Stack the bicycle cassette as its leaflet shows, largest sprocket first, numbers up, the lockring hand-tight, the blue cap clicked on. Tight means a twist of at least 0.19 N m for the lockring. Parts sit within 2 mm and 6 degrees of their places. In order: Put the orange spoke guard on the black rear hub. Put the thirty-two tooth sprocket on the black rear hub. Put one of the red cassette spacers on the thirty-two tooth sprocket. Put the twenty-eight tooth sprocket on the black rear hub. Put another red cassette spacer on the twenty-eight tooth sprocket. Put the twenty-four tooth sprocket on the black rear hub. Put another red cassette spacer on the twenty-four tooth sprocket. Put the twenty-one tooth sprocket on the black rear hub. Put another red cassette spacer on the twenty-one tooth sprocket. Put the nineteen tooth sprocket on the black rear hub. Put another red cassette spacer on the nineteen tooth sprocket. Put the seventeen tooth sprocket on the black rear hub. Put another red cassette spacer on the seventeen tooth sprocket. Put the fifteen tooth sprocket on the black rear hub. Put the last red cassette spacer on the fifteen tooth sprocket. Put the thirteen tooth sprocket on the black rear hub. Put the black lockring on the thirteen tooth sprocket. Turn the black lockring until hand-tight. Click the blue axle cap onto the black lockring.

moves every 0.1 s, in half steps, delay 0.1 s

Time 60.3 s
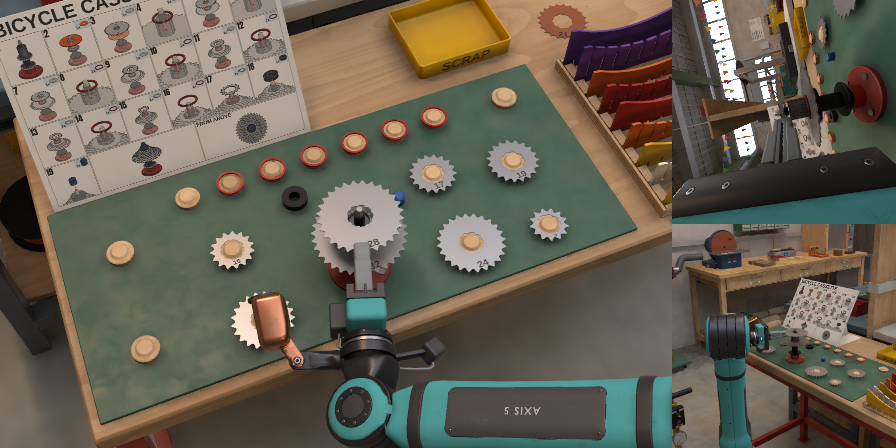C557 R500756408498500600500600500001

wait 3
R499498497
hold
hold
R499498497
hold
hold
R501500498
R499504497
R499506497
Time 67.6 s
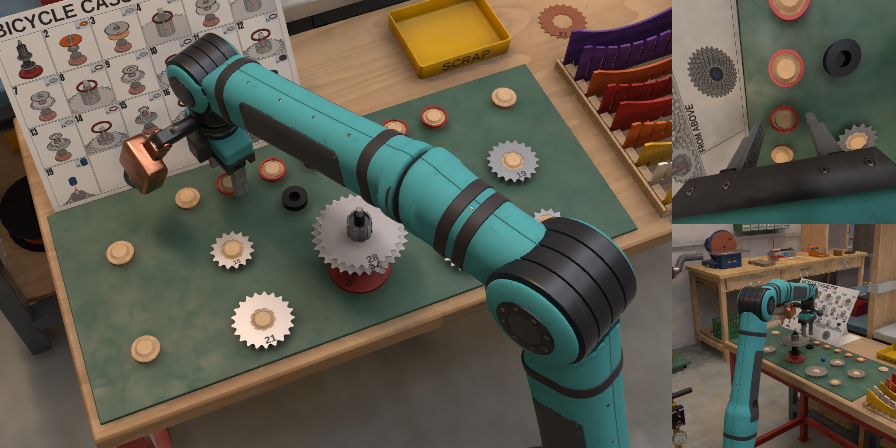C557 R451783456500600500559500419059

hold
hold
R503496499
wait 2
R503506499
R504516498
R504520498
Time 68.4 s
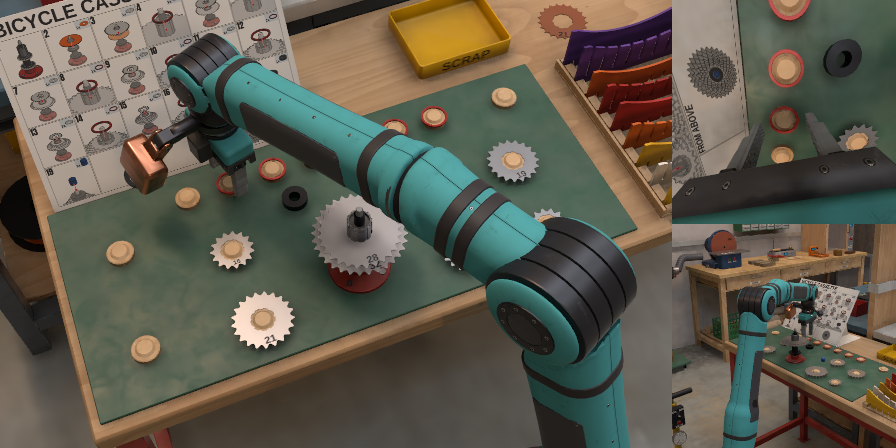C557 R451784457500600500559500419059

R503514499
hold
hold
hold
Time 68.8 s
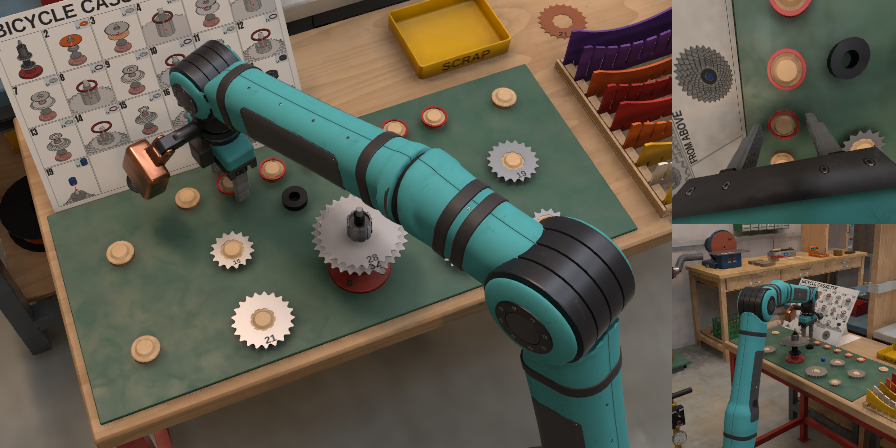C557 R451787457500600500559500419059

R502498497500500500460
R502498497500500500460
R501496498500500500460
R503496499500500500490
R503496499500500500490
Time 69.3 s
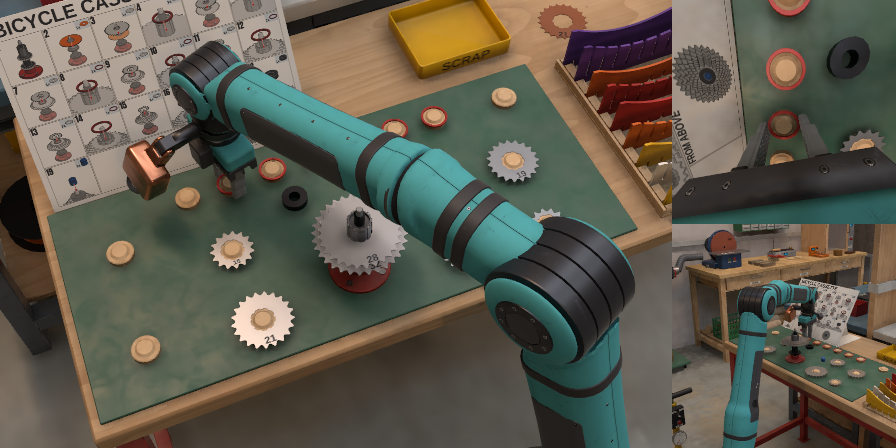C557 R451787457500600500559500419041

R503498499500500500490
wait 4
R501476498
R502454497
R502422497
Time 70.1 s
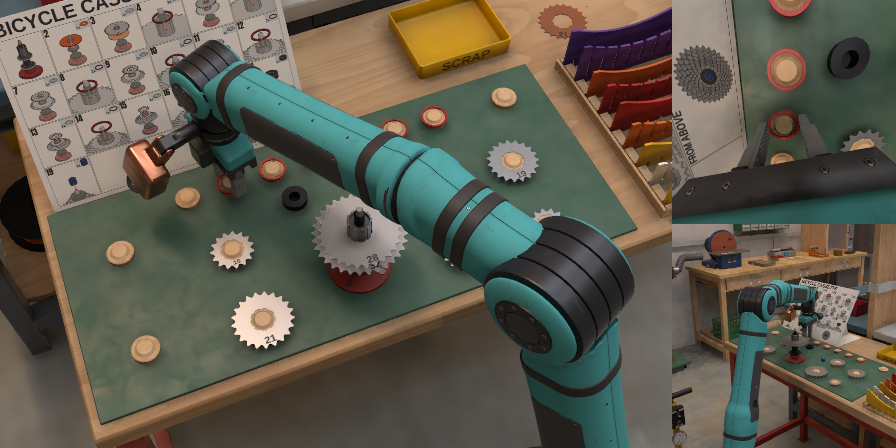C557 R451786457500600500559500419041

R506398494
R514382490
R528374480
R547380466
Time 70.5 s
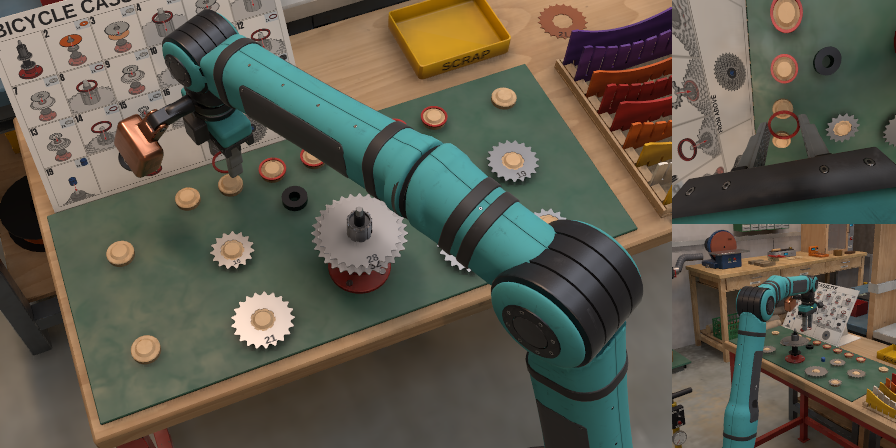C557 R452770456500600500559500419041

R564392451
R581418439
R594440428
R603462422
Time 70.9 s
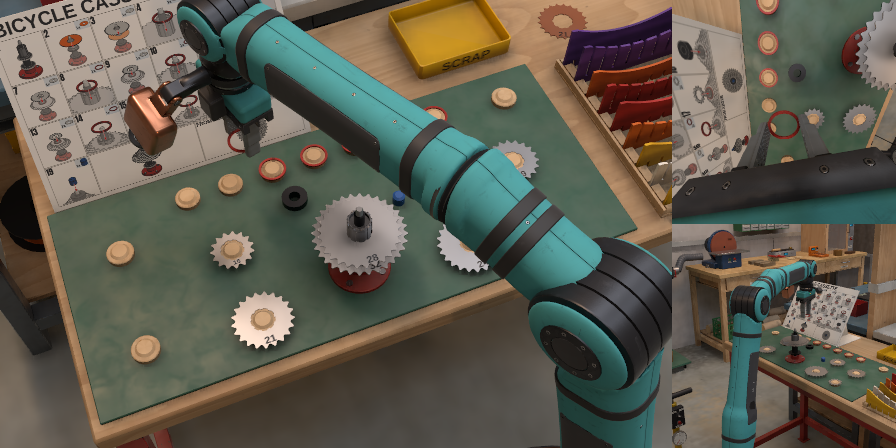C557 R462750448500600500559500419041

R605476418
R608486418
R608492418
R604494420
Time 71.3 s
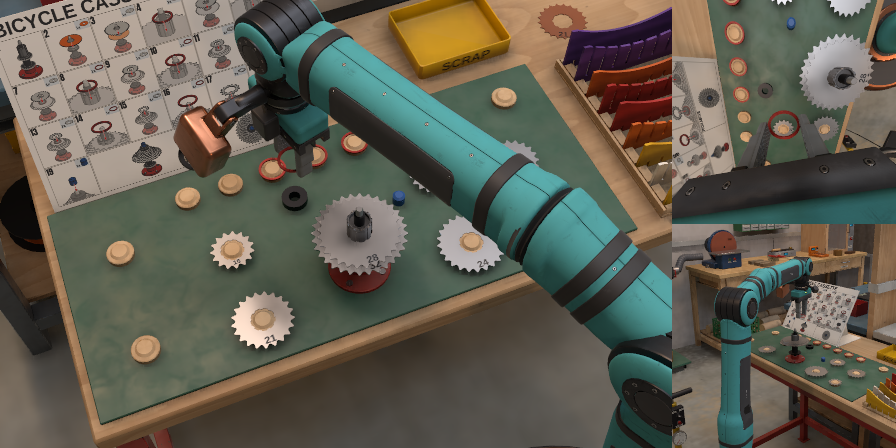C557 R480745434500600500559500419041

R595500426
R571520444
R545542465
R520556484
